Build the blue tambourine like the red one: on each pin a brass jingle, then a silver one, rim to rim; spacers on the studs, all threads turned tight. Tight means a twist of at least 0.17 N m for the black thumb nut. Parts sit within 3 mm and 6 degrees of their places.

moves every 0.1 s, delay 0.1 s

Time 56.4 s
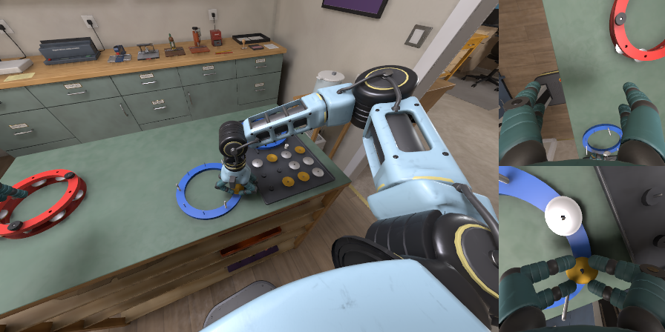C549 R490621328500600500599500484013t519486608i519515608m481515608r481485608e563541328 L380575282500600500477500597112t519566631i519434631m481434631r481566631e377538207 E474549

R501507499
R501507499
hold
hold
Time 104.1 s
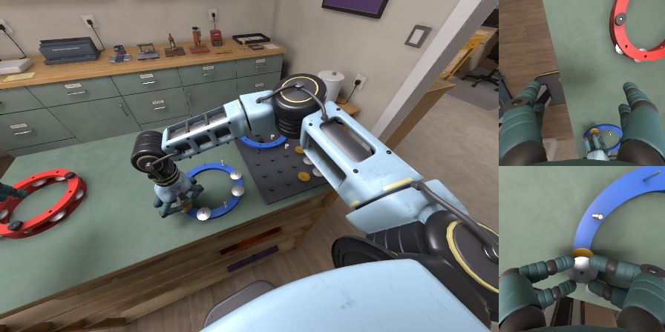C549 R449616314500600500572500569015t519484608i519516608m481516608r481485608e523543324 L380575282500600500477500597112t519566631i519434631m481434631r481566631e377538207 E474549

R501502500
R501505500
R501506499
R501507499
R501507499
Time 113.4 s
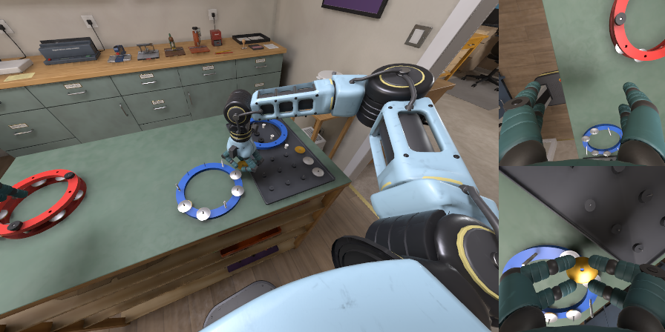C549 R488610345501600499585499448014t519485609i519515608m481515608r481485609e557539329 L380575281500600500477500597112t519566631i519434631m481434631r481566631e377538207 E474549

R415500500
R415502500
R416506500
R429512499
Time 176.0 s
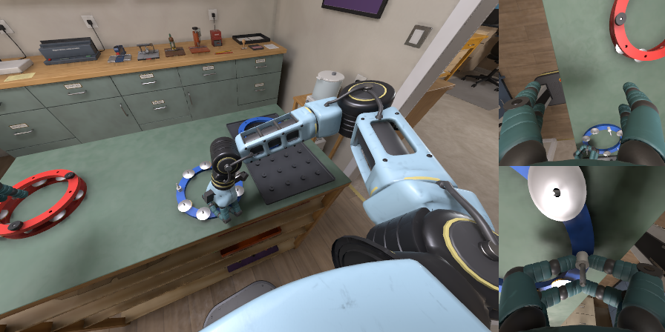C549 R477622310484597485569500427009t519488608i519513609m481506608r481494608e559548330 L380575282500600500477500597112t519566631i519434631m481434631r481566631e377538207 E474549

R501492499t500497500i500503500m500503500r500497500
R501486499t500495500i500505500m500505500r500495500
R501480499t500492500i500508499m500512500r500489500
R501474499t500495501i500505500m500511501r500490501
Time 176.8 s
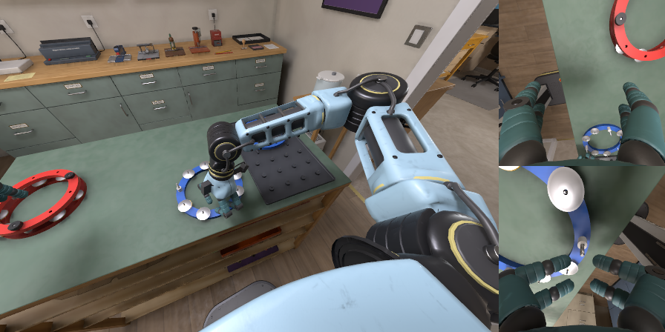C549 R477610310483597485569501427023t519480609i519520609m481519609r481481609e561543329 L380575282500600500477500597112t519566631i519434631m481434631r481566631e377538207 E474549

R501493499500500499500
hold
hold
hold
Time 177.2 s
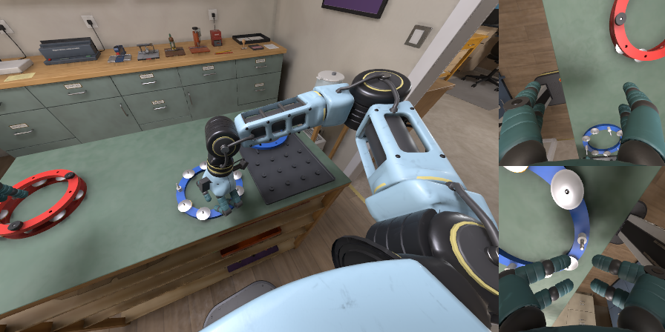C549 R477609309484598485569500427023t519480609i519520609m481519609r481481609e561542329 L380575282500600500477500597112t519566631i519434631m481434631r481566631e377538207 E474549

B500499501
B499494508
B499485522
B498474539
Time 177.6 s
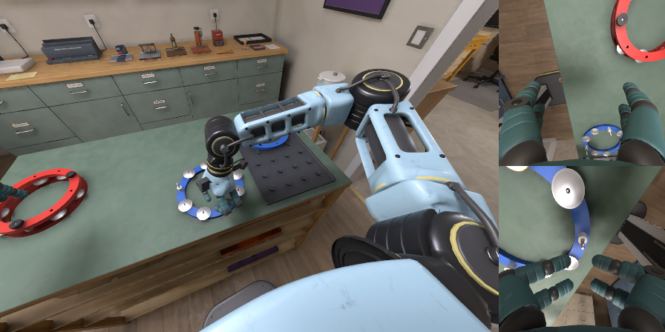C549 R477609310485598485569500427023t519480609i519520609m481519609r481481609e562542329 L380576282500600500477500597112t519566631i519434631m481434631r481566631e378538207 E474549

B498465553
B497457564
B498452570
B498451573
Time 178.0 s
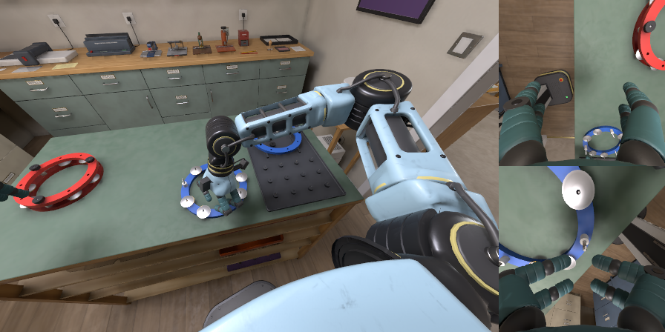C549 R477609310484598485569500427023t519480609i519520609m481519609r481481609e561542329 L380575282500600500477500597112t519566631i519434631m481434631r481566631e377538207 E474549

B498453571
B498456565
B498463556
B498472543
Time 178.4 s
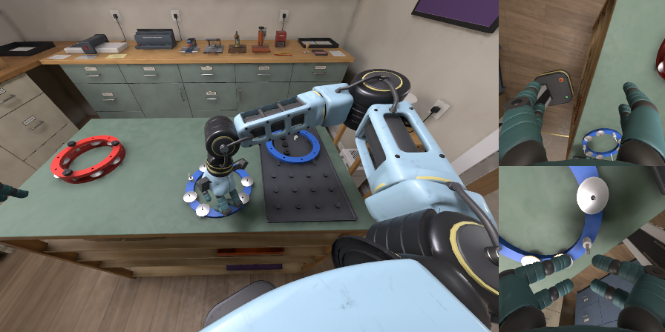C549 R477609310484598485569500427023t519480609i519520609m481519609r481481609e560542327 L380575282500600500477500597112t519566631i519434631m481434631r481566631e374538209 E474549

R500499499 B498482527
hold
hold
hold
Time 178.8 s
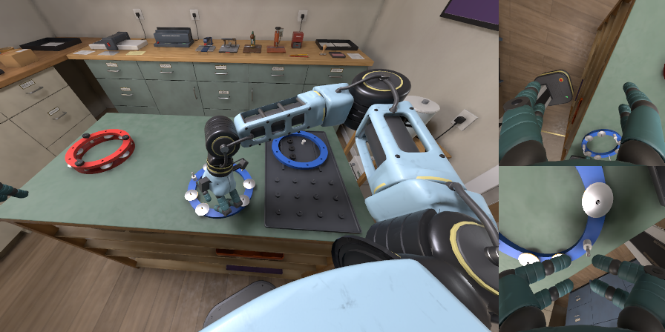C549 R477609310484598485569500427023t519480609i519520609m481519609r481481609e560542329 L380575282500600500477500597112t519566631i519434631m481434631r481566631e376538207 E474549

hold
hold
hold
hold
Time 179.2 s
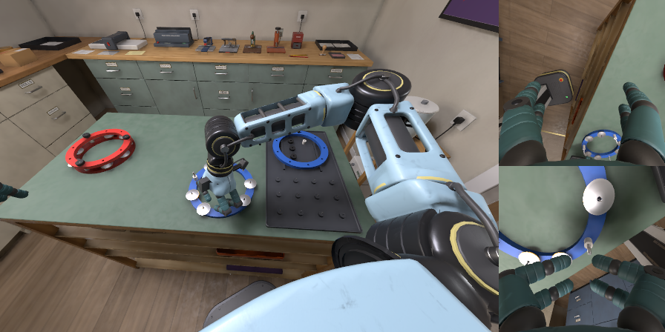C549 R477608309484598485569500427023t519480609i519520609m481519609r481481609e560542329 L380575282500600500477500597112t519566631i519434631m481434631r481566631e377538207 E474549

hold
hold
R510500508
R521500519
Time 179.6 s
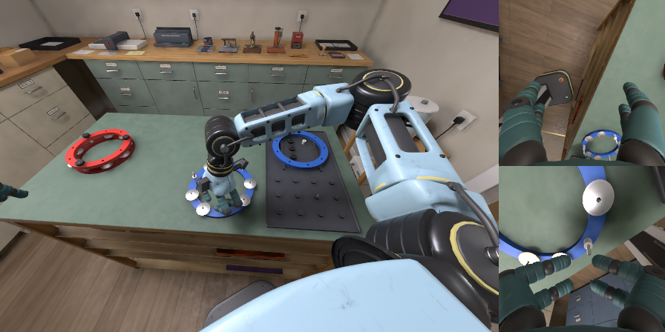C549 R477609310484598485569500427023t519480609i519520609m481519609r481481609e561542329 L380575282500600500477500597112t519566631i519434631m481434631r481566631e377538207 E474549

R537500534501499499500
R549500545
R556500552502498498500
R559500555
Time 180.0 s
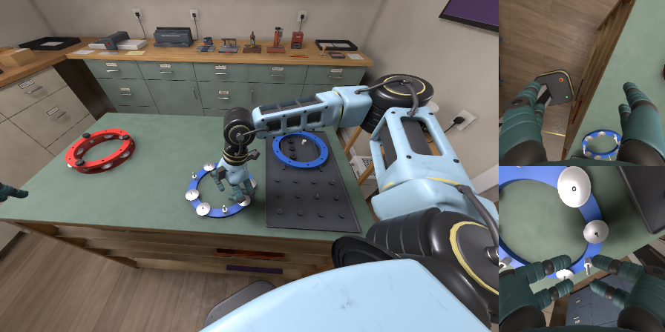C549 R488609320485598486569500428023t519480609i519520609m481519609r481481609e570544327 L380575282500600500477500597112t519566631i519434631m481434631r481566631e377538207 E474549

R560500556502498498500
R561501557502498498500e537505481
R561501557502498498500e531503482
R561500557502498498500
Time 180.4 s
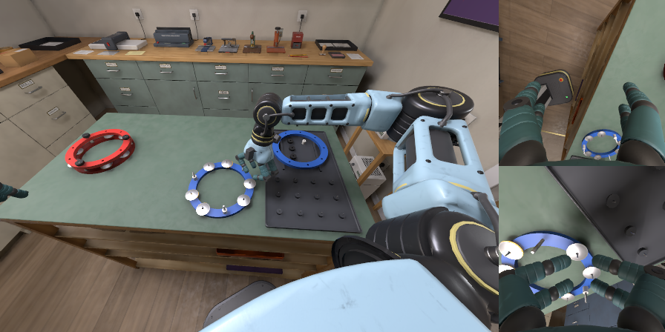C549 R506609337486598487571500429023t519480609i519520609m481519609r481481609e584546321 L380575282500600500477500597112t519566631i519434631m481434631r481566631e377538207 E474549

R561500557502498498500
R561500557
R561500558502499498500
R561500558502499497500
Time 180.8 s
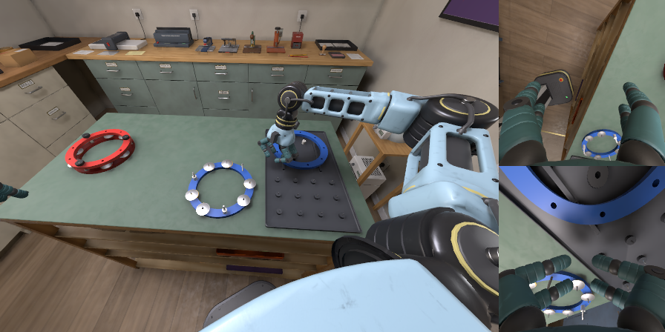C549 R527609357488598488572500431023t519480609i519520609m481519609r481481609e593548315 L380575282500600500477500597112t519566631i519434631m481434631r481566631e376538207 E474549

R561500557503498497500
R561501557
R559505556503498498500
R556512553e482500512
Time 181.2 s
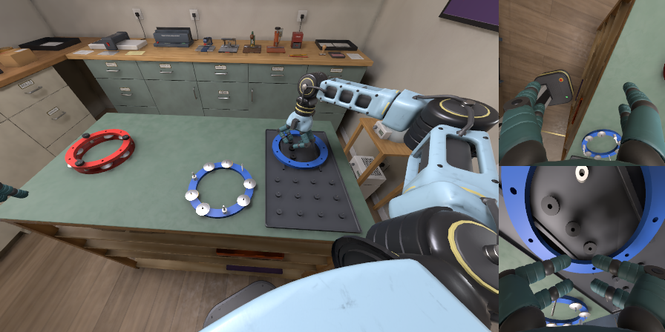C549 R546610375490599489573500432023t519480609i519520609m481519609r481481609e592549316 L380575282500600500477500597112t519566631i519434631m481434631r481566631e376538207 E474549

R543520540502498498500e482503512
R529524527
R515519513502499498500
hold
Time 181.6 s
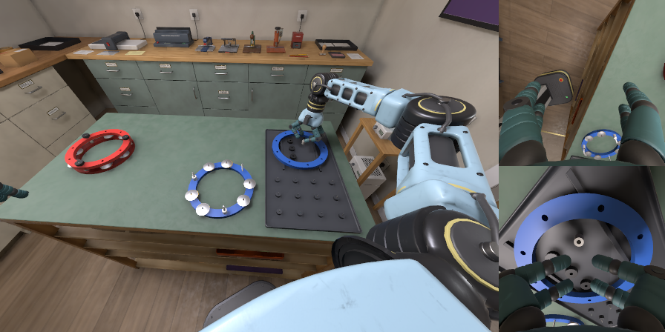C549 R557615385491599489574500433023t519480609i519520609m481519609r481481609e588550319 L380575281500600500477500597112t519566631i519434631m481434631r481566631e376538207 E474549

R502504501
hold
hold
hold
hold
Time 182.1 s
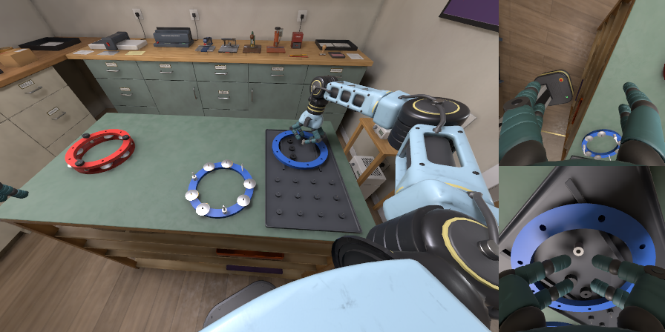C549 R558617386492599491574500433023t519480609i519520609m481519609r481481609e587551319 L380575281500600500477500597112t519566631i519434631m481434631r481566631e376538207 E474549

hold
R499499499
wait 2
R497503499
R496507500
R496511500
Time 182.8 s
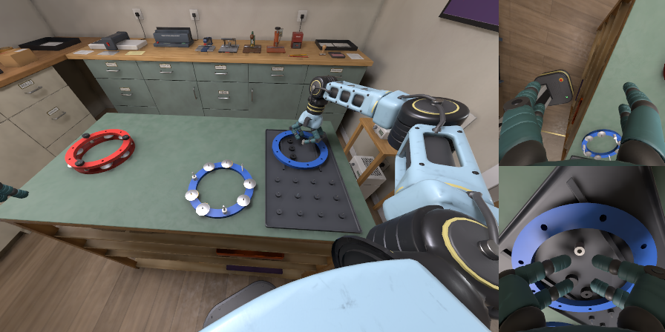C549 R557618386492599491574500433023t519480609i519520609m481519609r481481609e586551320 L380575281500600500477500597112t519566631i519434631m481434631r481566631e376538207 E474549

R498513500
R499515499
R500516499
R500512499
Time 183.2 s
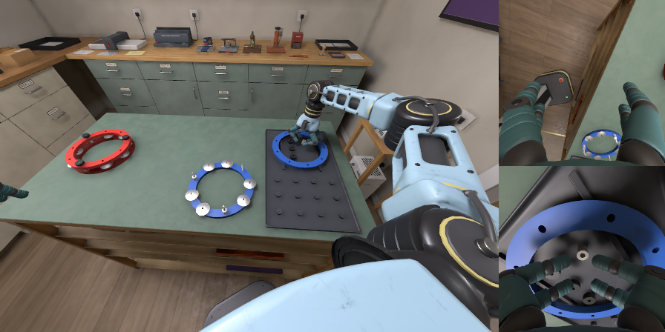C549 R556622387492599491574500433023t519480609i519520609m481519609r481481609e585553320 L380575281500600500477500597112t519566631i519434631m481434631r481566631e376538207 E474549

hold
hold
hold
hold
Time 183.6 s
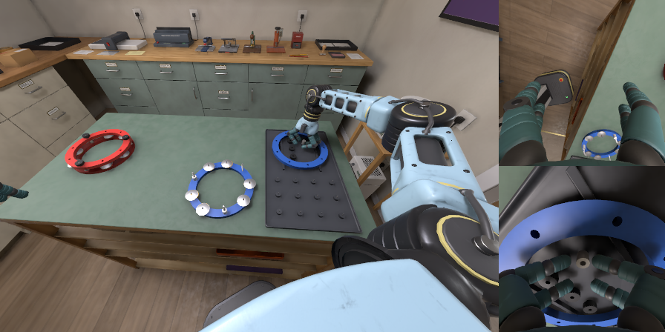C549 R556625387492599491574500433023t519480609i519520609m481519609r481481609e585553321 L380575281500600500477500597112t519566631i519434631m481434631r481566631e376538207 E474549

Rt500505500i500495500m500495500r500505500
hold
Rt500505500i500495500m500495500r500505500
Rt500505500i500495500m500495500r500505500
Rt500505500i500495500m500495500r500505500
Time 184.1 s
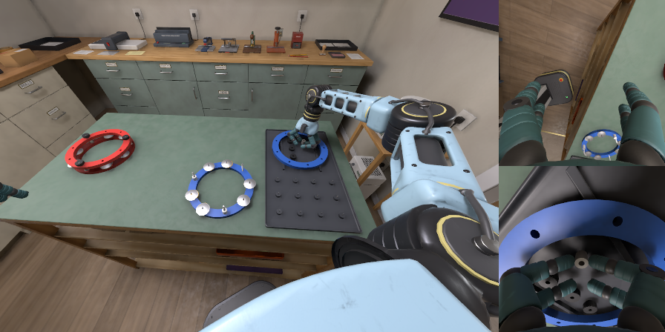C549 R556625387492599491574500433012t519486610i519514609m481514609r481486609e585553321 L380575281500600500477500597112t519566631i519434631m481434631r481566631e376538207 E474549

Rt500501499i500501500m500495500r500505500
Ri500501499m500495500r500505500
Rt500499499m500495500r500505500
Rm500495500r500505500
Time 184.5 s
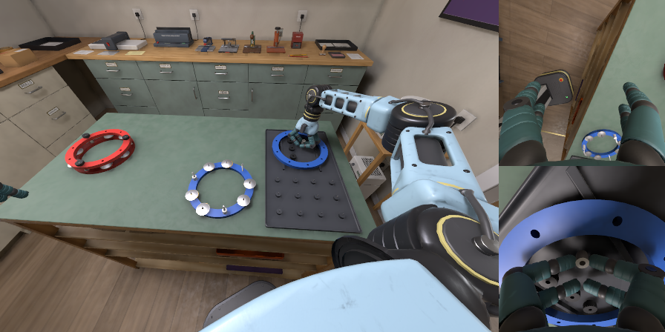C549 R556625387492599491574500433013t519486609i519515609m481508609r481492609e585553321 L380575281500600500477500597112t519566631i519434631m481434631r481566631e376538207 E474549

Rt500501499i500498499m500499499r500501499
Rt500503498i500495498m500498497r500502497
Rt500505497i500492496m500495495r500505495
R501498499
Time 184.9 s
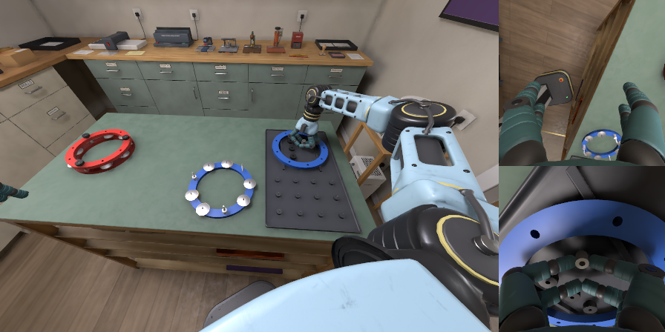C549 R556625387492599491574500433010t519487608i519513609m481506608r481494608e585553321 L380575281500600500477500597112t519566631i519434631m481434631r481566631e376538207 E474549

R501496499t500505498
R500492499r500505497
R500488498
R500482498i500493496
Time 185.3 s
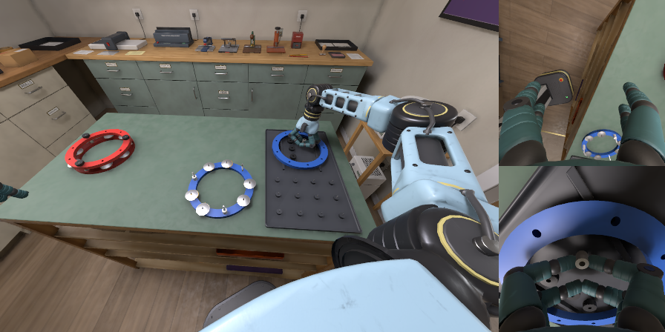C549 R556623387492599491574500433009t519488608i519513609m481506607r481494607e585553321 L380575281500600500477500597112t519566631i519434631m481434631r481566631e376538207 E474549

R500477498
R494469494500491500500
R483459485500477500500
R468459473500464500500
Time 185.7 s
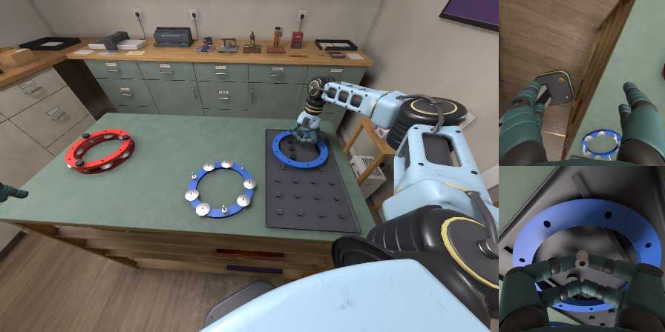C549 R555615385493599490579500439009t519488609i519513609m481506607r481494607e586550319 L380575281500600500477500597112t519566631i519434631m481434631r481566631e376538207 E474549

R454470463500456500500
R444483457500452500500e496492502
R438493455500450500500e490492505
R436498454499450500500
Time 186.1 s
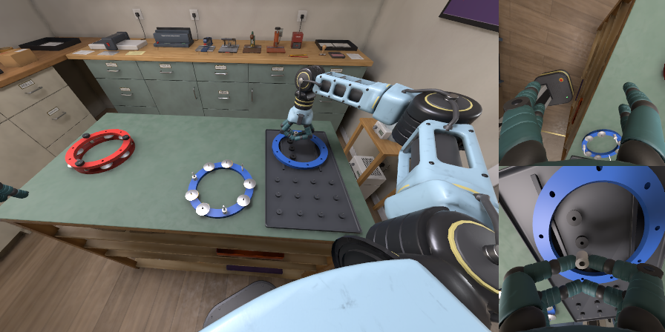C549 R542607376498599489597500476009t519488609i519513609m481506607r481494607e587548319 L380575282500600500477500597112t519566631i519434631m481434631r481566631e376538207 E474549

R436499454499450500500
R436500454499450500500
R435500456499450501500
R435501457499450501500
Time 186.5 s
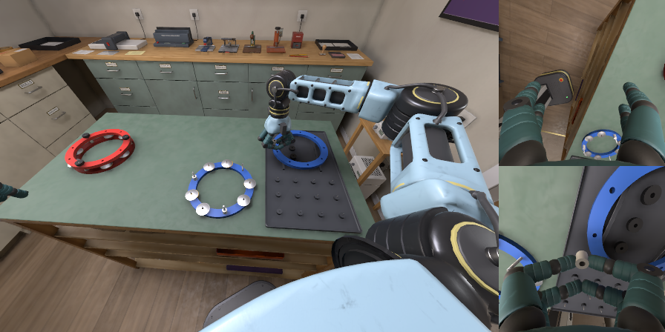C549 R519607361505599490593499536009t519488609i519513609m481506607r481494607e580545323 L380575281500600500477500597112t519566631i519434631m481434631r481566631e377538207 E474549

R434503458499450501500e455495516
R442507464499455500500
R457512473499464500500
R474513484499476501500
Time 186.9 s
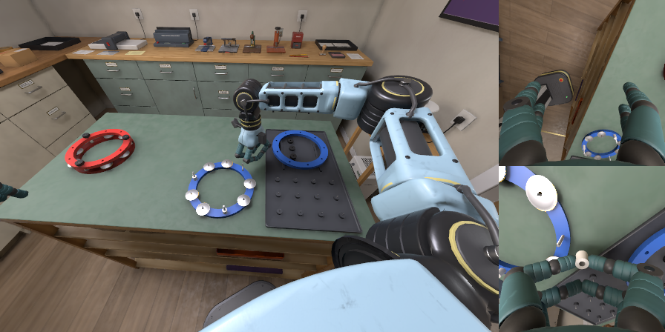C549 R501608350510599493565499576009t519488609i519513609m481506607r481494607e567544328 L380575281500600500477500597112t519566631i519434631m481434631r481566631e377538207 E474549

hold
R496505496
R500501498
hold
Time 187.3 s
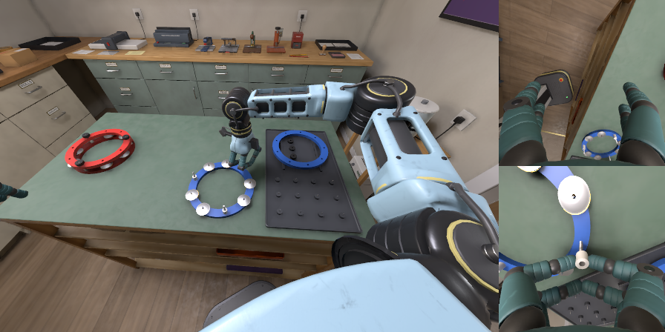C549 R498611348510599493556500583009t519488609i519513609m481506607r481494607e565545328 L380575281500600500477500597112t519566631i519434631m481434631r481566631e377538207 E474549

hold
hold
hold
R502500500
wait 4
R502501497
R502502496
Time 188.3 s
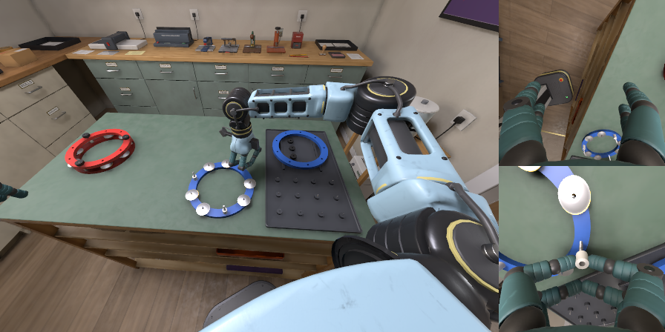C549 R498611348510599493556500583009t519488609i519513609m481506607r481494607e565545328 L380575281500600500477500597112t519566631i519434631m481434631r481566631e377538207 E474549

R502504496
R502505497
R502507498
R501507499
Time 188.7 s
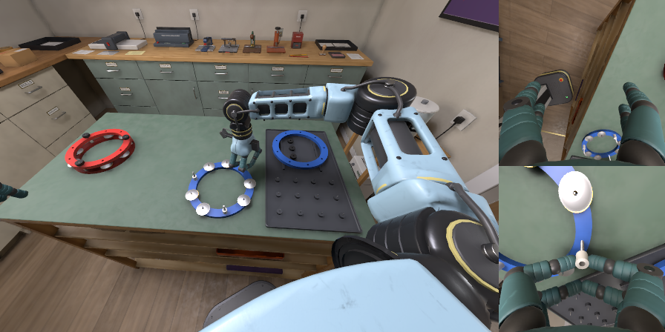C549 R498612347510599493556500583009t519488609i519513609m481506607r481494607e565546328 L380575281500600500477500597112t519566631i519434631m481434631r481566631e377538207 E474549

R501507499501500500500
hold
hold
hold
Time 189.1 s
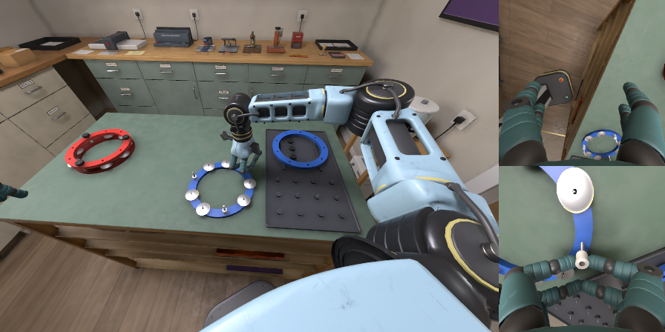C549 R498614347510599494556500583009t519488609i519513609m481506607r481494607e565546328 L380575281500600500477500597112t519566631i519434631m481434631r481566631e377538207 E474549

R501500500
hold
hold
R501509499
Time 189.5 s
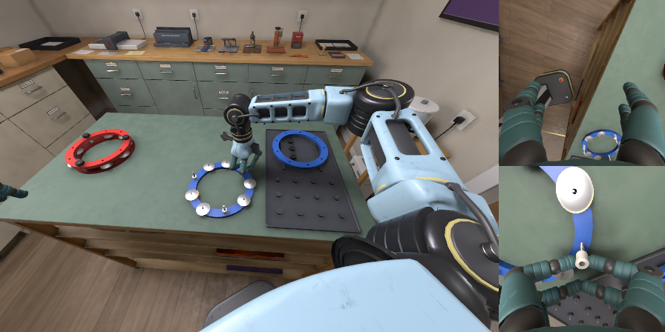C549 R498614347510599494556500583009t519488609i519513609m481506607r481494607e565547328 L380575281500600500477500597112t519566631i519434631m481434631r481566631e377538207 E474549

R501518499
R501524499
R501523499500500500500
R501516499
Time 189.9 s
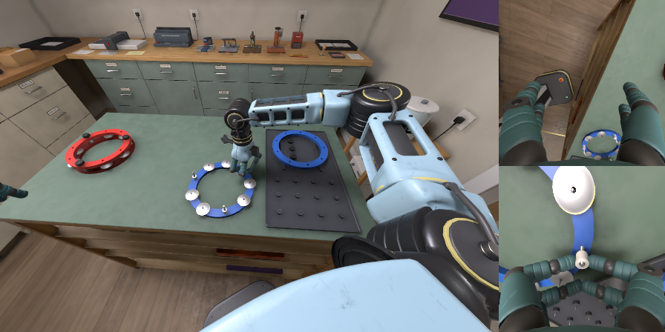C549 R498620347510599494556500583009t519488609i519513609m481506607r481494607e564549329 L380575281500600500477500597112t519566631i519434631m481434631r481566631e377538207 E474549

hold
hold
hold
hold
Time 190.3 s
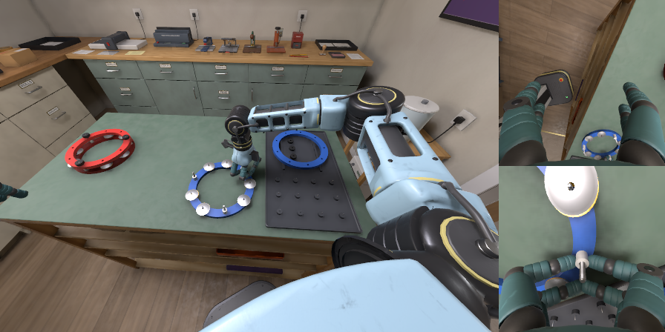C549 R498623347510599494556500583009t519488609i519513609m481506607r481494607e564550329 L380575281500600500477500597112t519566631i519434631m481434631r481566631e377538207 E474549

Rt500503499i500495497m500496498r500503498
R501498499t500501499i500498499m500499499r500501499
R501495499t500499500i500501500m500501500r500499500
R501492499t500497500i500503500m500503500r500497500
R501486499t500495500i500505500m500505500r500495500
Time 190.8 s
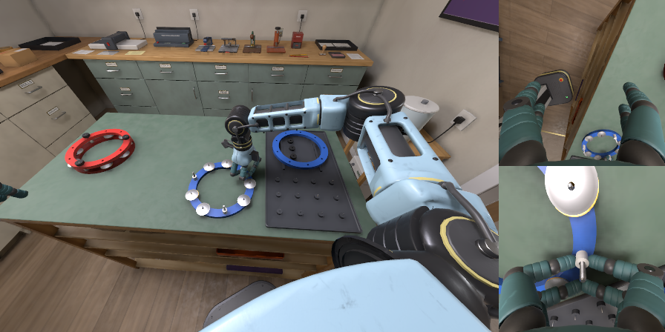C549 R498622347510599494556500583011t519487609i519514609m481507608r481493608e564550329 L380575281500600500477500597112t519566631i519434631m481434631r481566631e377538207 E474549

R501480499t500485502i500515502m500518502r500482502
R501474500i500513503m500518503r500482503
R505470500500498500500t500491502i500509502m500515503r500485503
R527474504501491501500i500503501
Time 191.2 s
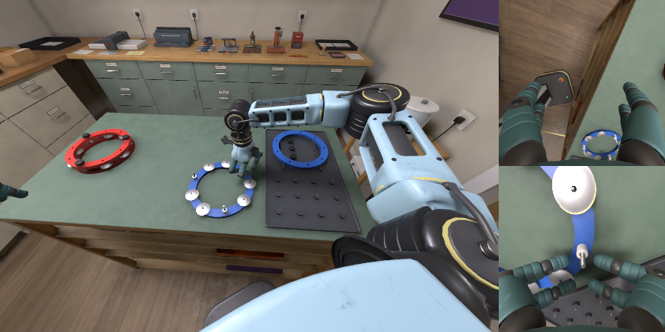C549 R498616347510599494556500583036t519474611i519526611m481522610r481478610e566547328 L380575281500600500477500597112t519566631i519434631m481434631r481566631e377538207 E474549

R552480507501482502500
R574488510501475504500e566498474
R585494511501471504500
R589498511501470504500
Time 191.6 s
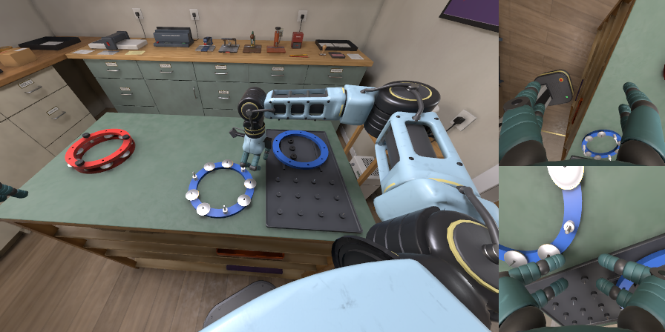C549 R510610349508600496544500590038t519473611i519527612m481527611r481473611e577546324 L380575281500600500477500597112t519566631i519434631m481434631r481566631e377538207 E474549

R589500512501470504500
R589503512501470504500
R586506512501471504500
R570514508500475503500
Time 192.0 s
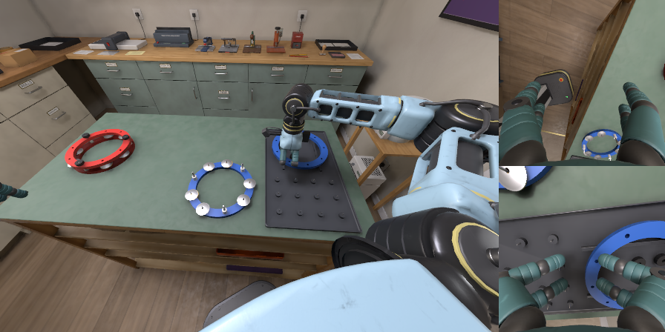C549 R540610354503600500509500600038t519473611i519527612m481527611r481473611e602551306 L380575282500600500477500597112t519566631i519434631m481434631r481566631e376538207 E474549

R550519505500480502500
R528517503
R513511501500493500500
hold
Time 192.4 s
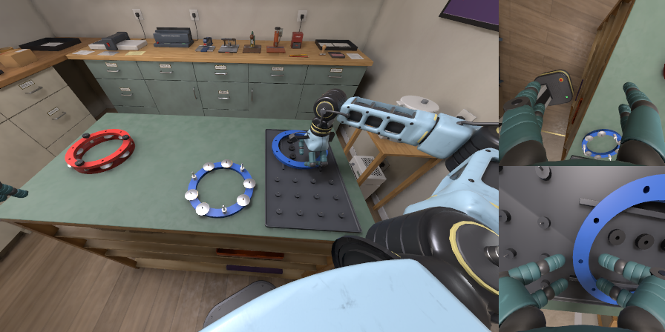C549 R555614355500600500489500599038t519473611i519527612m481527611r481473611e607553300 L380575282500600500477500597112t519566631i519434631m481434631r481566631e376538207 E474549

R501501499
hold
hold
hold
hold
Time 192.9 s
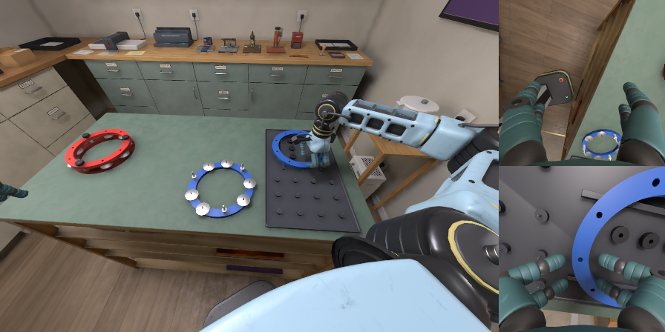C549 R556616356500600500487500599038t519473611i519527612m481527611r481473611e607553299 L380575282500600500477500597112t519566631i519434631m481434631r481566631e376538207 E474549

R499499499
hold
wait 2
R500510498
R499520497
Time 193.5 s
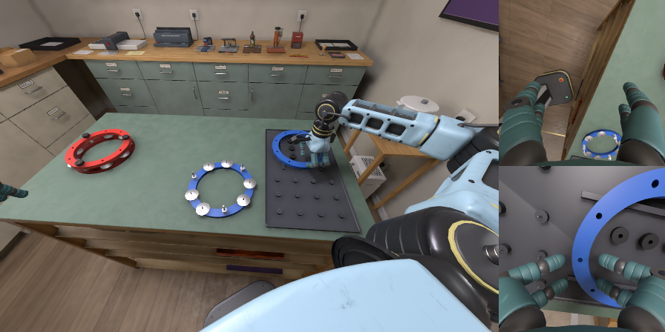C549 R556616356500600500487500599038t519473611i519527612m481527611r481473611e607553299 L380575282500600500477500597112t519566631i519434631m481434631r481566631e376538207 E474549

R499526497
R500525498
R500517499
hold
